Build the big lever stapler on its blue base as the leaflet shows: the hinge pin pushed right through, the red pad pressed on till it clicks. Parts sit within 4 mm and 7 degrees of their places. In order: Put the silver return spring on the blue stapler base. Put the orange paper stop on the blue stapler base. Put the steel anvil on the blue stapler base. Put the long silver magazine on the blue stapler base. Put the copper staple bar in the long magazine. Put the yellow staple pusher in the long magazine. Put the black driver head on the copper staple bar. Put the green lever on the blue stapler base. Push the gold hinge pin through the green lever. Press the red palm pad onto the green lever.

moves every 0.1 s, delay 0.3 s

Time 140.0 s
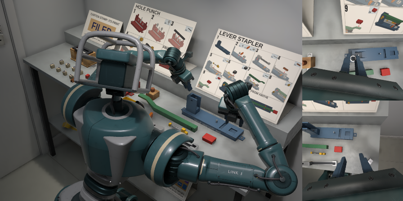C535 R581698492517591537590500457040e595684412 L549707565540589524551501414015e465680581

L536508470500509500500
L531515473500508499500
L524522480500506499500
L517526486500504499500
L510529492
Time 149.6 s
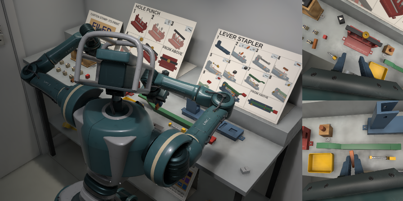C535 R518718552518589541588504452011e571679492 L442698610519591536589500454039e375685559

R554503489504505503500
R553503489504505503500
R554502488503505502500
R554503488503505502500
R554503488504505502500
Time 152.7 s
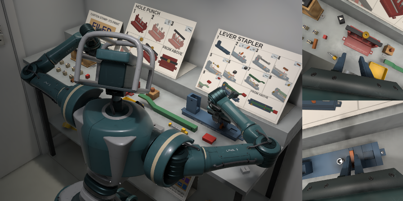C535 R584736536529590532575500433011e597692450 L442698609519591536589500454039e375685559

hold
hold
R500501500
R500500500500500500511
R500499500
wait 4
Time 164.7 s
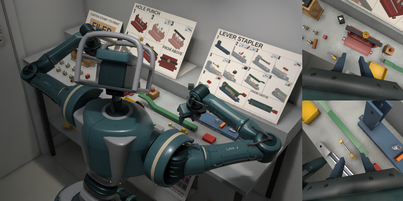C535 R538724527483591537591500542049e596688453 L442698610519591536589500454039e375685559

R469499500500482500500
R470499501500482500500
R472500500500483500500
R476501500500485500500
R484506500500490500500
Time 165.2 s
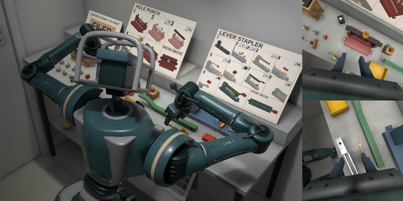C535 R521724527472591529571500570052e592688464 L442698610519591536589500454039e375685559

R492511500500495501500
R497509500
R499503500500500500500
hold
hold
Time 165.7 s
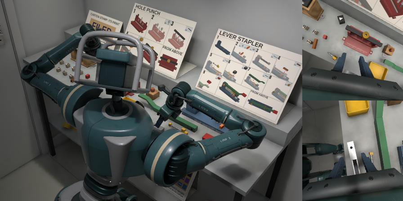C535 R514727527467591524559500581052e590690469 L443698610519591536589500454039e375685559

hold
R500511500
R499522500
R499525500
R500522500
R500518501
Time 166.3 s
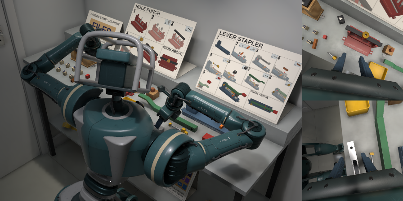C535 R513730527467591524559500580052e590693469 L442698610519591536589500454039e375685559

R500514500
R500508500
hold
hold
R500500500500500500460
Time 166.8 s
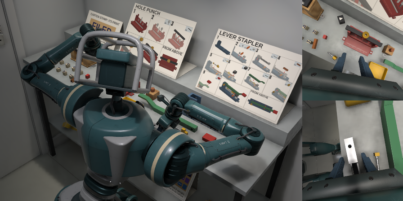C535 R513740527467591524560500580052e590698468 L442698610519591536589500454039e375685559

R500500500500500500460
R500500500500500500460
R500500500500500500461
hold
hold
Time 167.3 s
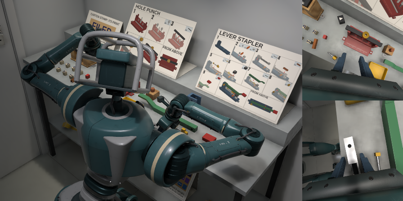C535 R513740527467591524560500580034e590698468 L442698610519591536589500454039e375685559

hold
hold
R501486501
R503471502
R511461507502500499500
R520459512503501498500
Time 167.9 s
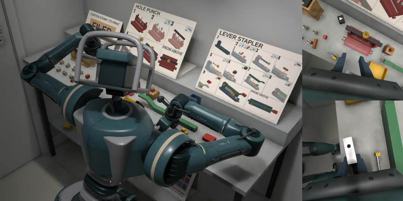C535 R513740527467591524559500580024e590697469 L442698610519591536589500454039e375685559

R531465518503502497500
R537474523504503497500
R541480526504503497500
R542481526504503496500
R542481526505503496500e501487496
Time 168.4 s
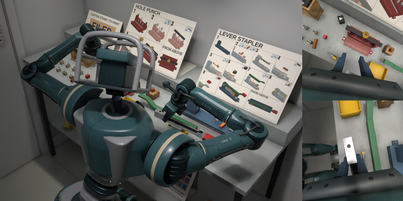C535 R524721534470591529561495579024e591688466 L442698610519591536589500454039e375685559

R540482526505503496500
R538483524504503496500
R533487520503503496500
R521497513503502497500
R510507506
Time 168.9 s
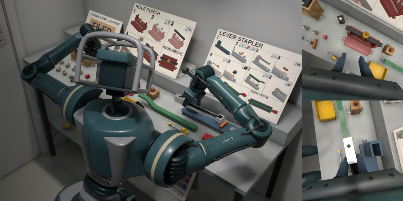C535 R546712548477590537564485575024e592683465 L442698610519591536589500454039e375686559

hold
R500502500
hold
hold
hold
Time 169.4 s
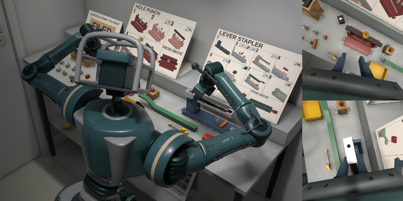C535 R554712553481589541565481573024e592683465 L443698610519591536589500454039e375685559

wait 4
R510499504
R519500508
R519502508499501500500
R512504505
R505505502
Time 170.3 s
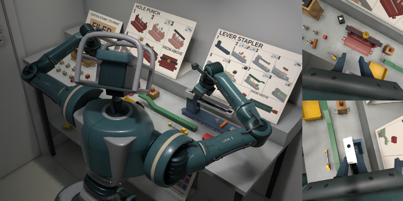C535 R556712554481589541565481573024e592684465 L442698610519591536589500454039e375685559

R502505500
R500503499
R499501498
R499501498496500503500
R499502499492500507500
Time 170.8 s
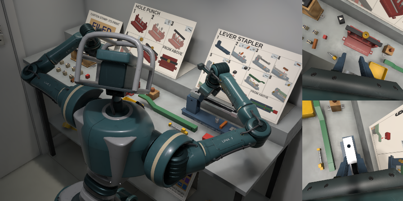C535 R561715556481590540566482573024e592685465 L442698610519591536589500454039e375685559

R499504500490499508500
R499506501491499508500
R499512501494500505500
R498518502
R499519502
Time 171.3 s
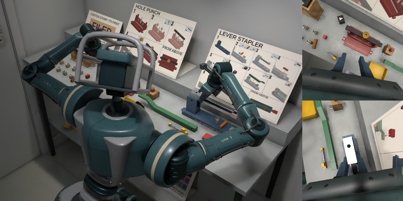C535 R561717556472591530567496574024e590686470 L443698610519591536589500454039e375685559

R499516501
R499514500
R500513500
R500510500
R500508500
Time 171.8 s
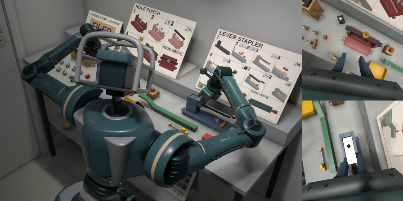C535 R560726557469591527567500574024e589690470 L443698610519591536589500454039e375685559

R500504500
hold
hold
hold
hold
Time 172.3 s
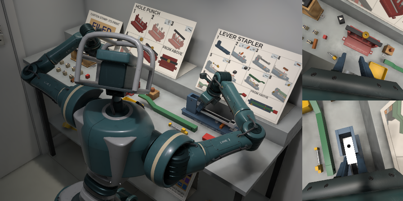C535 R560730557469591527567500574024e590692470 L442698610519591536589500454039e375685559

R500499500
R500499500500500500510
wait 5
R500487498 L489506505
R500474494500501500509 L478514512
R500469482500505500500 L467520517501500500500
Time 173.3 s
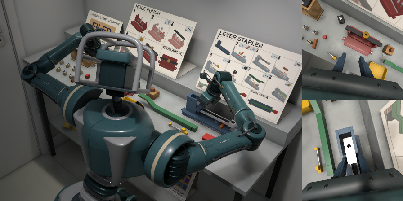C535 R560730557469591527567500574034e590692470 L442698610519591536589500454039e375685559

R501473469500508500515 L463522520502501499500e482503475
R502478459500510500500 L460523521e485503476
R502483455500511500512 L460523522e487503479
R503486453500512501500 L459524522501500500500e491502484
R503487452500512501512 L460524522502500500500
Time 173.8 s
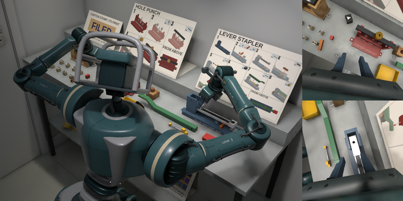C535 R560717547472591530573500568053e594686459 L428707617520591537588500453039e367686547

R502487452500512500500 L460524521502500500500
R502486453499512500511 L461524521502500499500
R502486453499512501500 L463522520
R502487453499512501511 L469521517
R503487452500512500500 L482518510e500504501
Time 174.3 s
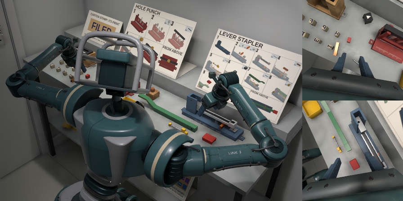C535 R562710524479591536585499552074e598684439 L408719628521590539588500453039e364687541

R503486453500511500510e490496452 L493515504501500500500
R503487457499510500500e488494458 L499508501
R502489463499509500503
R501493473499507501500
R501495482500504501500
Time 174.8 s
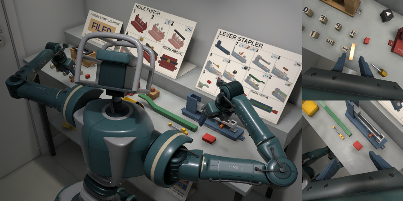C535 R563702499487591539595499532102e596682414 L395730635522589540588500453039e364688540

R501497491500502500500 L500500500
hold
hold
hold
hold
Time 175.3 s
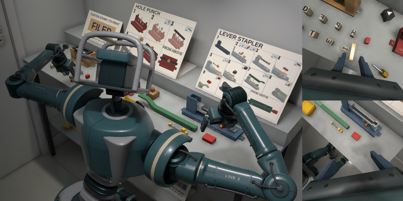C535 R564698486492591540598500521105e591681401 L395730635522589541588500453039e364687540

L500509500
L500518500500499500500
L499519500e499503500
L500513500e499503500
R500500500 L500506500e500502500
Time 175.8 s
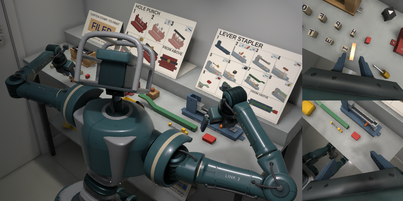C535 R564698486492591540598500521105e591681401 L394733635521589541588500453039e363687540

L500502500
hold
L500500500500500500460
hold
hold
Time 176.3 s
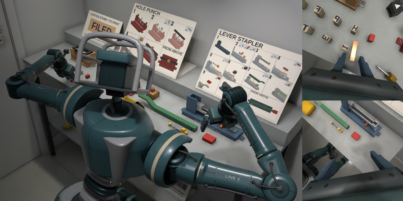C535 R564698486492591540598500521105e591682402 L394738635521589541589500454039e363688540

hold
hold
hold
hold
hold
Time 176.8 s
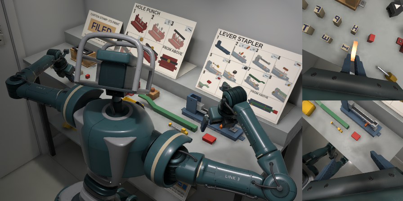C535 R564698486492591540598500521105e591682402 L394738635521589541589500454012e363688540

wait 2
L501485500
L503469499500501500500
L510458494500503501500
L520456489500506501500
L532464484500509501500e501500504
L541476479500511501500e502503505
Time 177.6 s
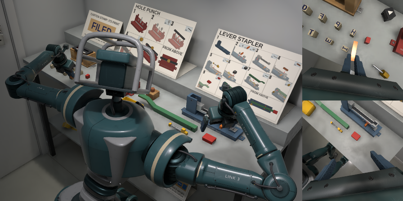C535 R564698486492591540598500521105e591682402 L396726634522589541588501452012e363687540

L546486476500512502500e502502505
L547493474500513502500e503500506
L548496474501514502500e504499508
L549496474501514502500e506499511
L548495474501514501500e508499514
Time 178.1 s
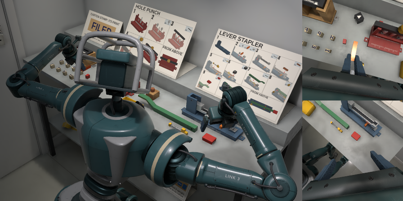C535 R564698486492591540598500521105e591681401 L418714622526589536576504435012e365687543

L548495474500514501500e510499518
L548496474501514501500e513499521
L549496474501514502500
L548495474501513502500
L548495474501513501500
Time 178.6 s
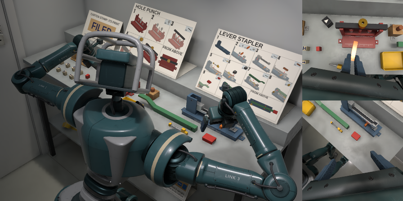C535 R564698486492591540598500521105e591681401 L444712609532590530557508418012e369687551

L548495474501513501500
L549496474501514501500
L549496474502514501500
L548495474502513501500
L548495474502513501500e541493527
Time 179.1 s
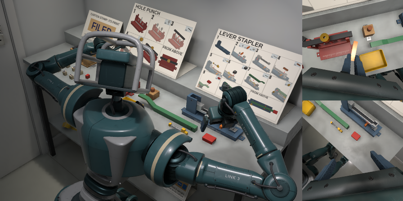C535 R564698486492591540598500521105e591681401 L471709595536590524534511407012e383685567

L548495474502514500500
L548495474502514500500
L548496474502513501500
L548496474502513501500
L548495474502514500500
